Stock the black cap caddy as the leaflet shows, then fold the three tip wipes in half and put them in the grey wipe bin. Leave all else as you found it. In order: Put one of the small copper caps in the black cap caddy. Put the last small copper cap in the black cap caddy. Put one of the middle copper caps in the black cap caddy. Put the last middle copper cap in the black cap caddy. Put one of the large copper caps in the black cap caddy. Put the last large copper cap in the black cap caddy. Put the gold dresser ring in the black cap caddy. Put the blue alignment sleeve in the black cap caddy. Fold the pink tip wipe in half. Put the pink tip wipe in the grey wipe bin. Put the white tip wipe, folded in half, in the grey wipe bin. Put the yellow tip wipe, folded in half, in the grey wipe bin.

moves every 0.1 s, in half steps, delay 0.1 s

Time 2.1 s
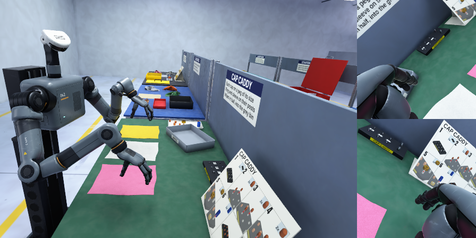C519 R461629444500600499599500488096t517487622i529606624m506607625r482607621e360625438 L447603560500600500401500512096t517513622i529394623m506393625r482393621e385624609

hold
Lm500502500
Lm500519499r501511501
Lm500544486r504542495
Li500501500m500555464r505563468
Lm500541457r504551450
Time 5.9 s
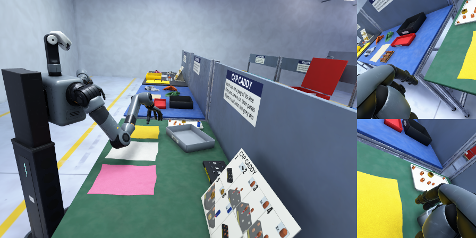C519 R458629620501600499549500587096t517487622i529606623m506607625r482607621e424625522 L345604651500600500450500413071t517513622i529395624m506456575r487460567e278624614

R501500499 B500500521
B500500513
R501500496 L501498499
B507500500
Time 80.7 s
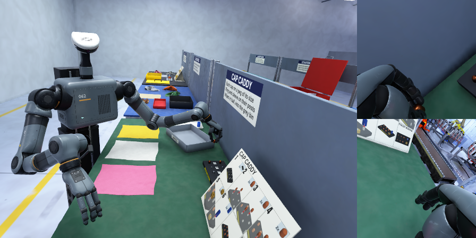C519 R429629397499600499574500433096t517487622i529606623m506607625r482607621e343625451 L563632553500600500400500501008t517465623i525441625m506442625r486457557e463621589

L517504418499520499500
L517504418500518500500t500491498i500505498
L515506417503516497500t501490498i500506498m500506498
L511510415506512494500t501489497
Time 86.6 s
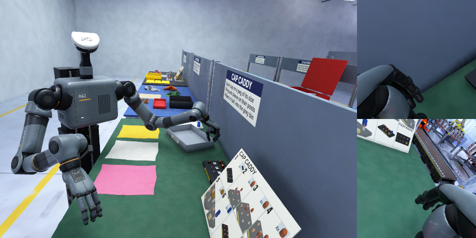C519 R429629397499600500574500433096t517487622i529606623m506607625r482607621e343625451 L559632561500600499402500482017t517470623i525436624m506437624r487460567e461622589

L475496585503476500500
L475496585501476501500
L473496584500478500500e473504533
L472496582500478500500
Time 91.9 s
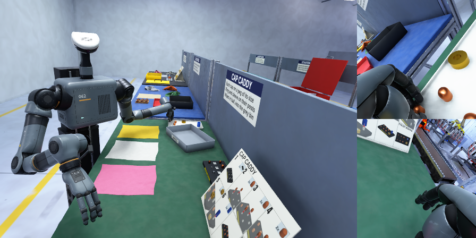C519 R429629397499600500574500433096t517487622i529606623m506607625r482607621e343625450 L489656701502600505469506405017t517470623i525436624m506437624r487460567e412622617

hold
Lt500498500i500502500m500501501
Lt500494500i500504500m500504500
Li500504500m500505500
Lt500495500i500505500m500505500
Lt500500499i500505500m500499500
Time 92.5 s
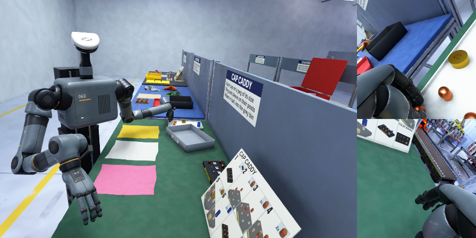C519 R429629397499600500574500433096t517487622i529606623m506607625r482607621e343625451 L488656701502600505469506405010t517466624i525439625m506440625r487460567e412622617

Lt500497499i500501500m500501499
Lt500493498i500501499m500503498r500500499
Lt501489497i500502498m500505498r500500497
Lt501491498i500503499
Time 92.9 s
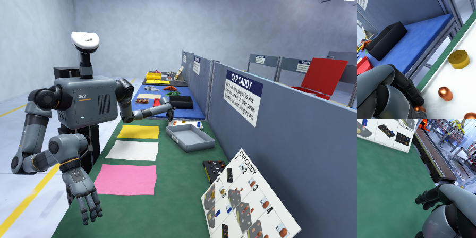C519 R429629397499600500574500433096t517487622i529606623m506607625r482607621e343625451 L488656701502600505469506405009t517466624i525441625m506440625r487460567e412622617

Lr500500497
Lr500500497
Lr500500497
hold
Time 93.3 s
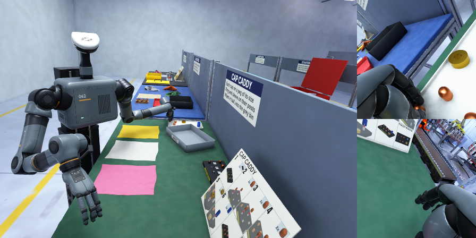C519 R429629397499600500574500433096t517487622i529606623m506607625r482607621e343625450 L488656701502600505469506405008t517465624i525441625m506440625r487460563e412622617

Lr500500497
hold
L500498500
L500490500r500499498
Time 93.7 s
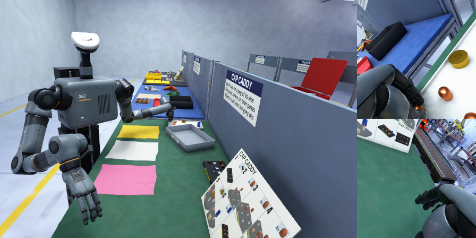C519 R429629397499600500574500433096t517487622i529606623m506607625r482607621e343625450 L488656701502600505469506405008t517465624i525441625m506440625r487460559e412622617

L501478499
L503458497499502501500
L504442490496504501500
L511434475494506503500
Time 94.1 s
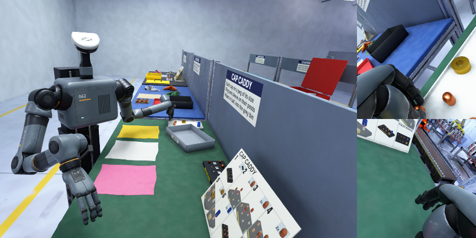C519 R429629397499600500574500433096t517487622i529606623m506607625r482607621e343625450 L489649700501600505468505405008t517465624i525441625m506440625r487459557e412622618

L521436456494508503500
L531450441494512503500t501491497i500505498m500505498r500499499
L538468431496516501500t501490497m500506498
L544480428497518500500t501489497
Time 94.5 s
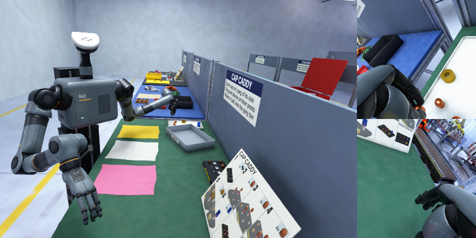C519 R429629397499600500574500433096t517487622i529606623m506607625r482607621e343625450 L494637690500600501461501408008t517464624i525441624m506440625r487458557e414620620

L549488428497518500500
L554490429499518501500t501491497e517502497
L555490431499518501500t501493498i500504499m500505498
L556492432500516500500t501492498
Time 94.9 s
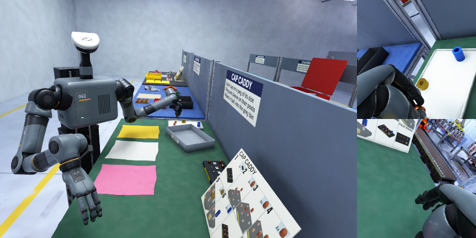C519 R429629397499600499574500433096t517487622i529606623m506607625r482607621e343625451 L505634674500600500449500414007t517464624i525441624m506440625r486458556e417622618

L558492433500514500500t501493498
L556492432499514499500
L555494433499516499500i500503499
L554496432499516501500
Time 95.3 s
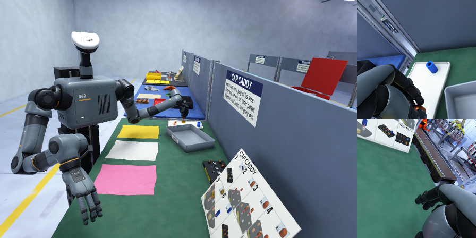C519 R429629397499600500574500433096t517487622i529606623m506607625r482607621e343625451 L518632659500600500439500421008t517465624i525441624m506440625r486458556e424623617

L554496429499516501500e534498494
L552496428499516499500e531498494
L549498428499514499500
L545498426500514500500
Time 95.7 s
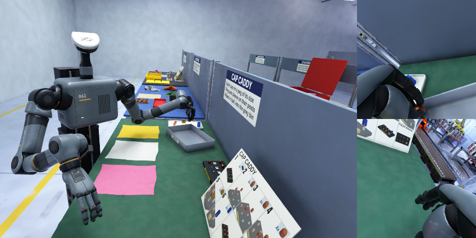C519 R429629397499600500574500433096t517487622i529606623m506607625r482607621e343625451 L530631643500600500430500429008t517465624i525441624m506440625r486458556e431622615

L542498424500516500500
L538498419499518499500
L531498418499520499500
L525500418500522500500
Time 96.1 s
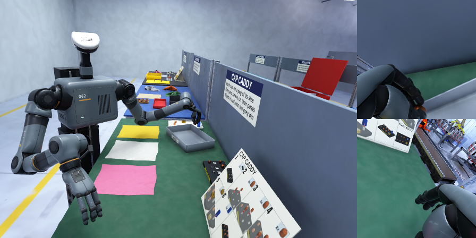C519 R429629397499600500574500433096t517487622i529606623m506607625r482607621e343625451 L539631626500600500422500438008t517465624i525441624m506440625r486458556e439623611

L522500415500522500500e516500490
L518500414499524499500
L515500414499524499500
L512502414500522500500
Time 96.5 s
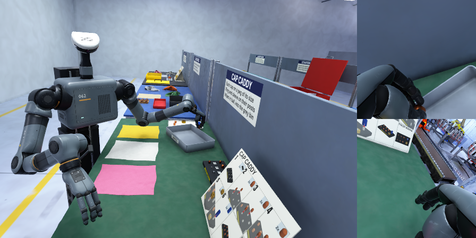C519 R429629397499600499574500433096t517487622i529606623m506607625r482607621e343625451 L544631607500600500412500453008t517465624i525441624m506440625r486458556e442623609

L511502412500522500500
L510502411499524501500
L508500412499524501500
L508502415500522500500
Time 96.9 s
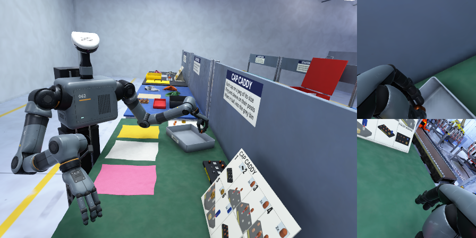C519 R429629397499600500574500433096t517487622i529606623m506607625r482607621e343625451 L546631587499600500405500469008t517465624i525441624m506440625r486458556e446624604

L508502412499520499500
L507502411497522500500
L505502412499522501500
L507504414500522500500e525496480
